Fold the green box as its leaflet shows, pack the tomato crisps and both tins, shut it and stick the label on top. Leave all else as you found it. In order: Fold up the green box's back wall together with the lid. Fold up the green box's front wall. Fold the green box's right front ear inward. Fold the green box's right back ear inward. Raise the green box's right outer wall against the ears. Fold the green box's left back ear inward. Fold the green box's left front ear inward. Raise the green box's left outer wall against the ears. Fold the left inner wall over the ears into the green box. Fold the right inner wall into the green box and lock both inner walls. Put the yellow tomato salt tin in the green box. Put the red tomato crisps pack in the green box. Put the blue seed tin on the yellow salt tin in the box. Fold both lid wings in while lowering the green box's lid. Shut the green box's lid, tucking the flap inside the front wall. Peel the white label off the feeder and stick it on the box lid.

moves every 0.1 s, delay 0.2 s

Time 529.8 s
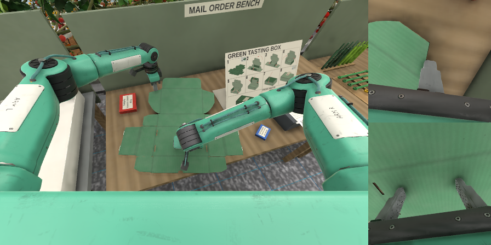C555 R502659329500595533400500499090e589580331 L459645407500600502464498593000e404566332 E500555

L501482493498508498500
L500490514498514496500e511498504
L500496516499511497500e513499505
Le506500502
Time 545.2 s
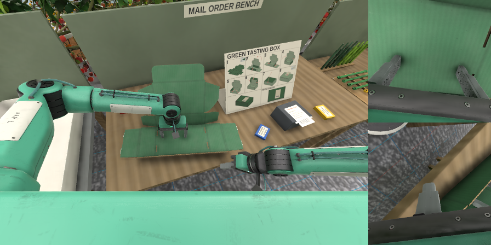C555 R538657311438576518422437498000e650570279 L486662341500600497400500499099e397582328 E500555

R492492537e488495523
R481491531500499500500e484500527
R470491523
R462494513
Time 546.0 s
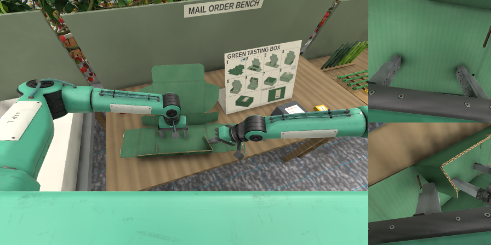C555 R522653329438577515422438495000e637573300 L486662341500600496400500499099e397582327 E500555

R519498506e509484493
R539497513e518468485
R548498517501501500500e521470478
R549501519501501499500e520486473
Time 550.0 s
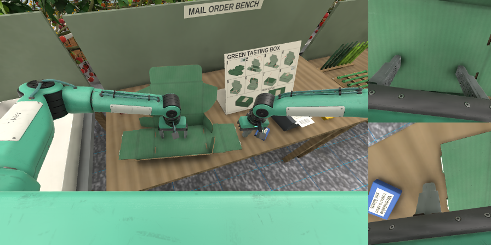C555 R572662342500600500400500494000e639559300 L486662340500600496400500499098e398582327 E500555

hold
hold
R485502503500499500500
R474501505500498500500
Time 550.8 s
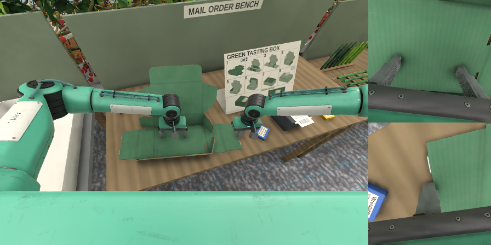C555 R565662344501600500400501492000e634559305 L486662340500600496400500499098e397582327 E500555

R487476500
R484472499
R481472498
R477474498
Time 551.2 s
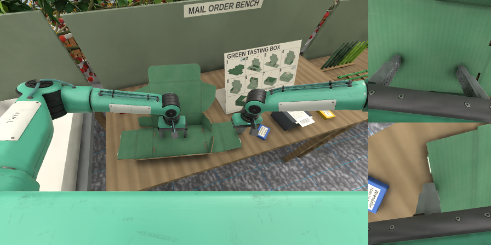C555 R563653343501600500400501492000e634554305 L486661340500600496400500500100e397582327 E500555

R474479498
R479486498
R503498501500500503500e504500495
R527510503500500505500e521504478
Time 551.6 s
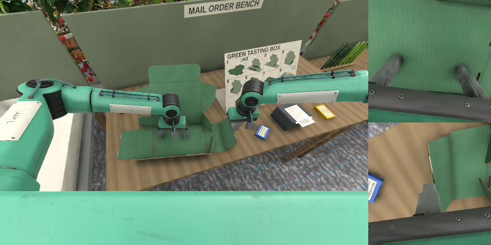C555 R555644343501600500400501492000e631551308 L486662340500600496400500500100e397582328 E500555

R534522502500500508500e524512473
R527529501499500511500
R514531501499500514500
R504528501499500514500
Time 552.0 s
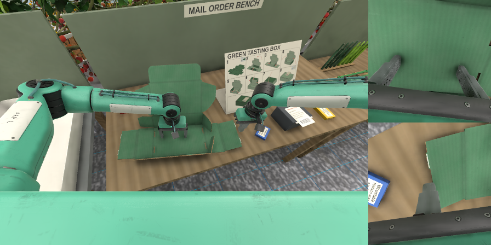C555 R566652344490599499401489492000e640555298 L486661340500600496400500500100e397581328 E500555

R500517499500500509500
R499506499
hold
hold
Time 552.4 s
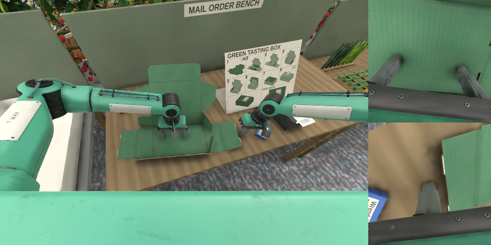C555 R567660344476597498403476492000e643561294 L486661340500600496400500500100e397581327 E500555

R499499500
hold
R498499500
R498499499499500500500
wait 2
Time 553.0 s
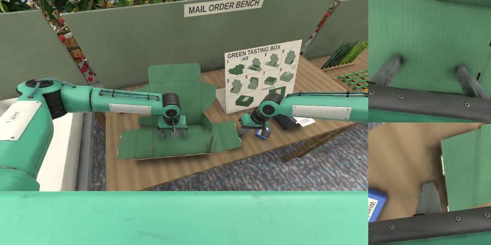C555 R567660344476597498403476492000e643561294 L486661340500600496400500499100e397581327 E500555

R495499500500500503500
R490499500500500506500
R488499500500500507500
R488497500499500507500
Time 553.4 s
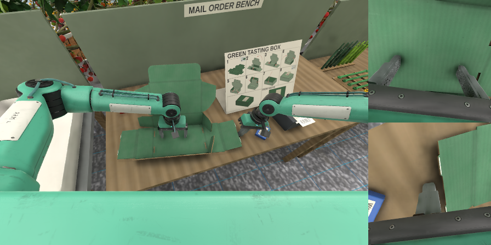C555 R565659344472596498404472492000e643561294 L486661340500600496400500499100e397581327 E500555

R486486499499500509500
R483474498499500511525e505495493
R480469498499500514500
R480471498499500515540
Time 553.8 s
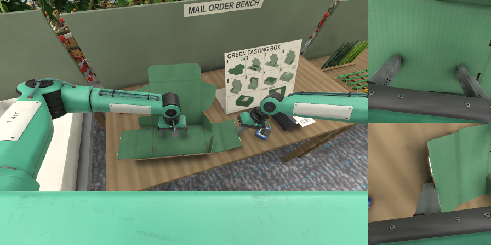C555 R558653344457590496410457492009e644562292 L486662340500600496400500499100e397582327 E500555

R481480497498500517526
R480488497498500518522
R478494497499500517500
R475498497499500517509
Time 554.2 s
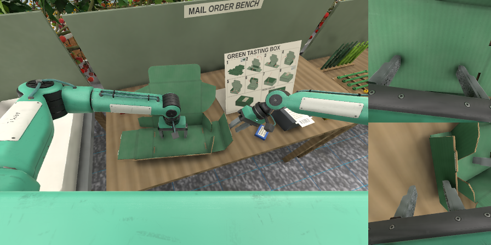C555 R551645343438579495422438494062e647565288 L486662340500600496400500500100e397582327 E500555

R473502497498499518500
R471504497498499517497
R467503496499500514500e490523509
R463500496499500512489e488518513
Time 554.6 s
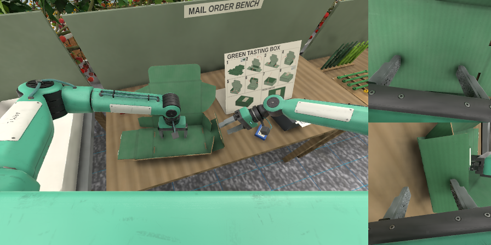C555 R538646342419558493442419495067e645575288 L486662340500600496400500500100e397582327 E500555

R463496496499500507500
R464492496500500502497
R468490496501500497500
R474490497501500495500
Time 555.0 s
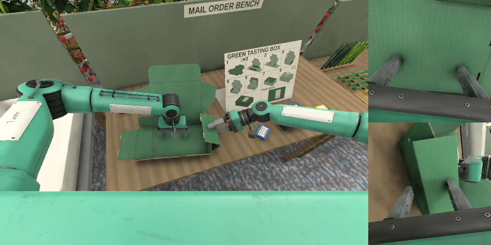C555 R525644341414550493450414496057e640580293 L486662340500600496400500500100e397582327 E500555

R483493498
R496498499500499498500
R517501501500499498500e507495493
R538502503500500497505e516492481
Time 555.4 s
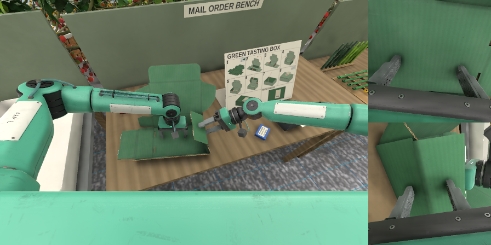C555 R519641340417555493445416495057e637576299 L486662340500600496400500500100e397582327 E500555

R550503504500500495500
R552503504500500494503
R551503505501500494500
R547500504501500493500e513486481 L498505497499500500494
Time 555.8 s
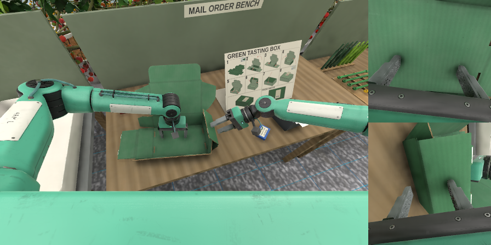C555 R538642342420560493440420495066e645572289 L486662340500600496400500500100e397582327 E500555

R524483501502501487500e506475494 L494491495501500498500
R499464498503501480495 L487477493503499496473
R484455495504501477500 L474476490508497493500
R480458494505502476500 L464488486512495490479
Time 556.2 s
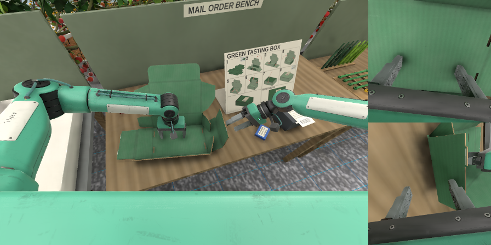C555 R548636342432574496427432494065e648562284 L483657339502600498400502499073e392579325 E500555

R474468494505502477504 L460495485513494488500e442497461
R467479495504501478510 L460495487512495488481
R461491495503501479500e451468555 L460496493511496487500
R456498495504501480507e439469558 L459498498508497485485
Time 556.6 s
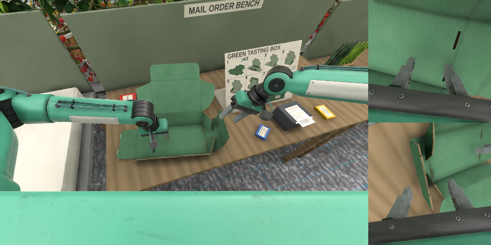C555 R536621340465594503407465492071e639547298 L466653333520596519403522493033e369577310 E500555

R454505494504501482500e434477554 L459500503504498482500
R456513494503501485506e433487547 L459501509502500480488
R460523495502500489500 L460502514501501481500
R463530495501500492506 L464501519500501482495
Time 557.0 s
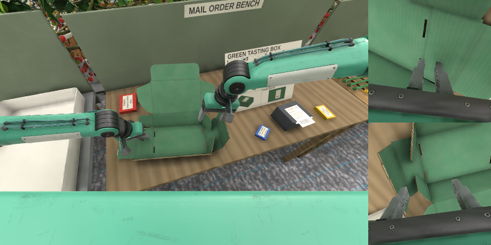C555 R518625338490599508401490492084e613537321 L449653336545586524412548493002e349574284 E500555

R466535495500500494500 L472501526500500486500
R470538496501500496500 L479501534501500491500
R480543497501500497500e465526514 L486503538
R491546498e476528509 L492503540e511506523
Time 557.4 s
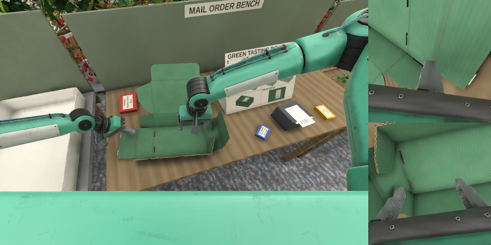C555 R503641337499600509400499492090e590544333 L437655348560577524422563493000e344571275 E500555

R498542499e487527505 L499503539e514506527
R501535499e492524503 L507504536e516508528
R501527498 L520506528e519509531
R500519498 L529505522
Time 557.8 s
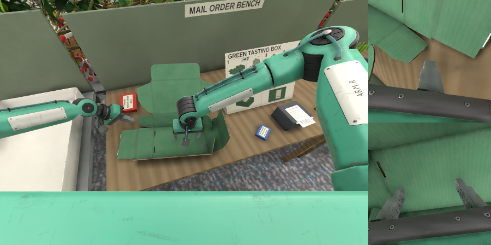C555 R502657337500600509400500492090e582555335 L436657363560577524422563493000e349574285 E500555

R500509499 L522503512
R501507499 L509501503
hold
hold
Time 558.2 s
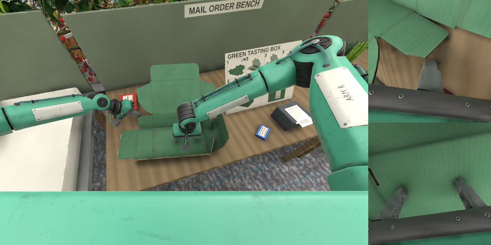C555 R501660337499600509400500492088e581558336 L444659370559577524422562493000e355576294 E500555

hold
L504499483
L508498466
L510496458
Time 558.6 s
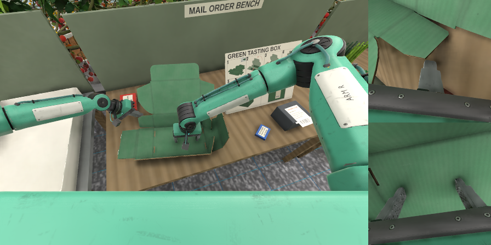C555 R501660337499600509400500492088e581558336 L445659367559577524422562493000e354576292 E500555

L512494458
L518491462
L525489468e499496500
L533491478
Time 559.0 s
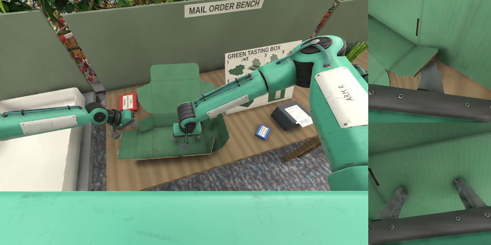C555 R501660337499600509400500492088e581558336 L450656350559577525422562493000e350573286 E500555

L539494489
L540499501
L536502511
L523502509
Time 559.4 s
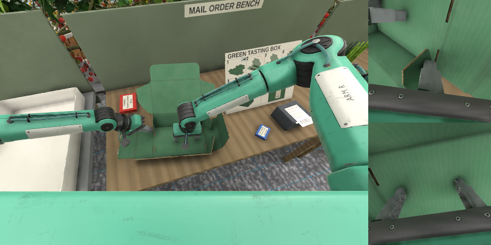C555 R501660337499600509400500492088e581557336 L467654345559577524422562493000e354576293 E500555

L505500502
R501507499 L479497491
L459495483e474481468
L450497479
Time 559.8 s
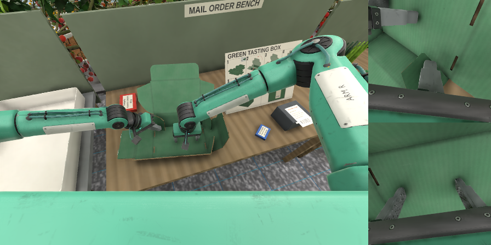C555 R501660337499600509400500492088e581557336 L464653344559577524422562493000e355578294 E500555

L452500477
L457504471
L464506464
L475506457
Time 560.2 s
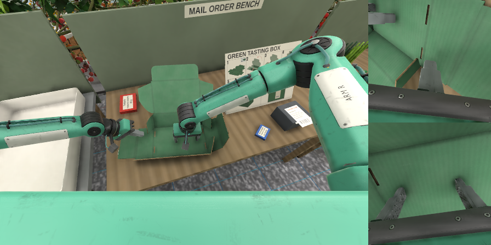C555 R501660337499600509400500492088e581558336 L444654334560576525422563493000e344570275 E500555

L486505451
L495504447
L502503447
L509503453
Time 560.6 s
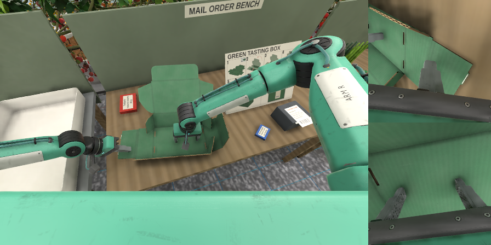C555 R501660337499600509400500492088e581558336 L438656312560576525422563493000e338567258 E500555

L516504463
L527504481
L535504499e509523533
L526501519
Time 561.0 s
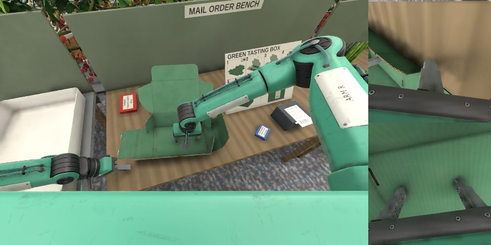C555 R501661338499600509400500492088e581558336 L445658300560576525422563493000e338570255 E500555

L512497535
L507493542
L510490543
L522489537e515504538
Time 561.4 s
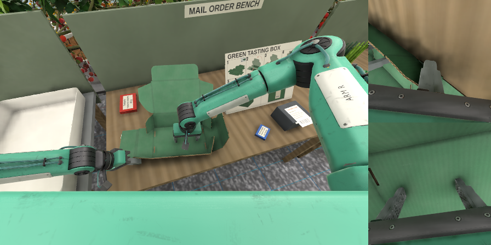C555 R501660337499600509400500492088e581558336 L453657315560576524422563493000e342574268 E500555

L534491527
L542496511
L542501498
L527501495
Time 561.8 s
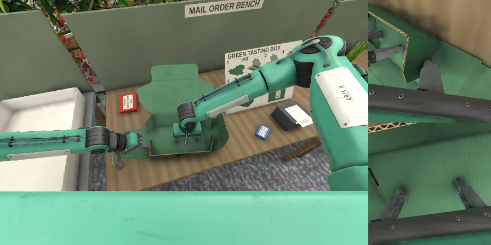C555 R501660337499600509400500492088e581558336 L465654324559577524422562493000e349579284 E500555

L506500498
L481498504
L462496507e481471479
L453496506499501504500e481467477
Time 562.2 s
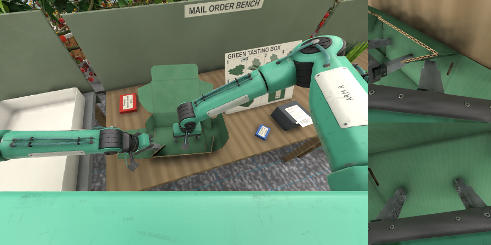C555 R501660337499600509400500492088e581558336 L468654323559577524422562493000e351581286 E500555

L452498504497501509500e484471479
L452500504494502516500
L451501506491502522500
L450501507490502525500
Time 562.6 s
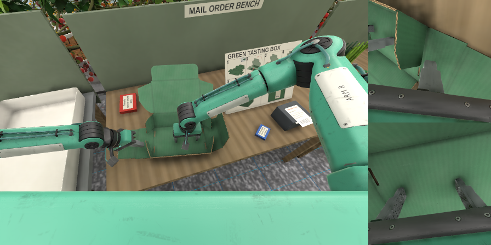C555 R501660337499600509400500492088e581558336 L448653326549585520415552492000e344569277 E500555

L450501507490502526500
L451501506491503526500e506490514
L456503506492503524500e507491517
L470511504494501517500e507498516
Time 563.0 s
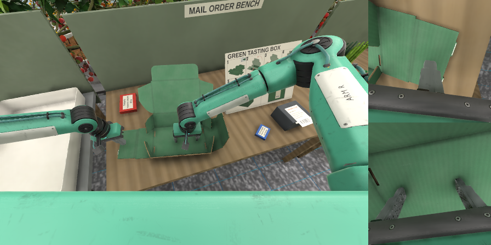C555 R501660337499600509400500492088e581558336 L426654329516599506402517491000e345564279 E500555

L485519502497500509500e507506513
L495520501e506507510
L499517500
L500510500
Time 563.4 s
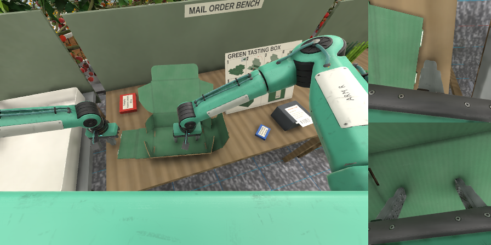C555 R501661337499600509400500492088e581558336 L417662330500600500400500492000e347565284 E500555

hold
hold
L511502500
L520501501
